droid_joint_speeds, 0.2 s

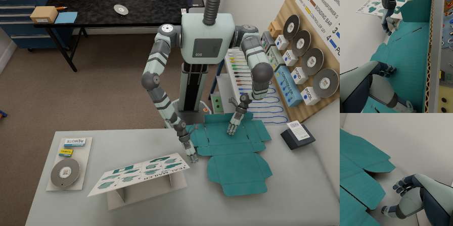R joints 87 19 38 79 -13 28 -40, 621 -55 888, 27 38 -88, 93 12 34, 44, tips 13 11 105, 18 68 105, 4 68 105, -10 68 102. L joints 101 -3 -22 118 -61 51 -65, 431 189 875, 21 3 -98, -83 54 -16, 81, tips 13 10 103, 18 -89 104, 3 -91 105, -11 -90 102. Torso joints 830. Base. Camera 909 -198 1874, -50 0 -86, 0 100 0

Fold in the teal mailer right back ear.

[-0.01, -0.05, 0.03, -0.01, 0.04, 0.03, 0.03, 0.45, 0.000, 0.000, 0.000, 0.000, 0.000, 0.000, 0.000, 0.000, 0.000, 0.000, 0.000, 0.000, 0.00, 0.00, 0.00, 0.00, 0.00, 0.00, 0.00, 0.10, 0.000, 0.000, 0.000, 0.000, 0.000, 0.000, -0.001, 0.005, 0.000, 0.000, 0.000, 0.000, 0.000, 0.000, 0.000, 0.00]
